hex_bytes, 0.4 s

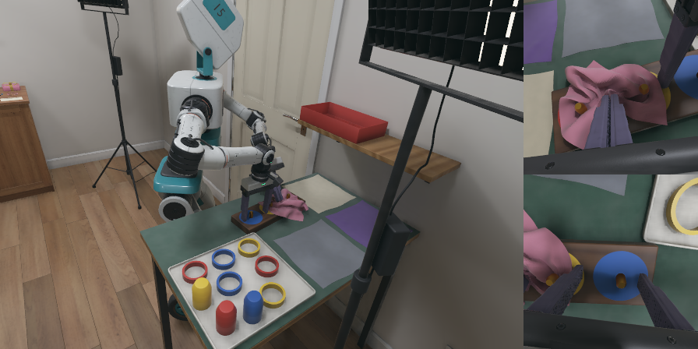R 26 681 932, -4 100 6, -80 0 -60, 90. L 125 675 1041, 38 76 -53, -83 2 -56, 2. Base. Camera 723, 4 48 88, 100 -8 0

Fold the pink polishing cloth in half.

8008008008008008004BF84C7F0750800800800FFF800800800
